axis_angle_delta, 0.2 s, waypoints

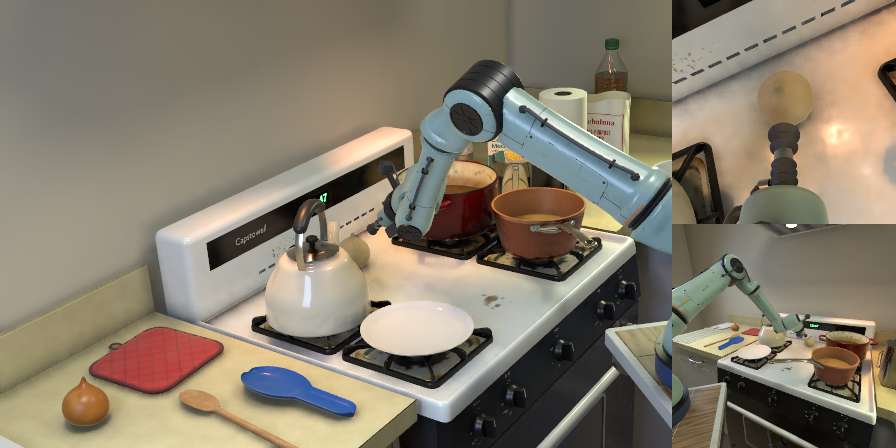R 679 -702 98, 44 -65 -62, -84 -55 -2, 40. Camera 914 1137 862, -8 -92 -37, -99 12 -8

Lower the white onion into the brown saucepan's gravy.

position: 0.6 -0.6 -1.9; rotation: -0.48 -0.41 0.77 0.6
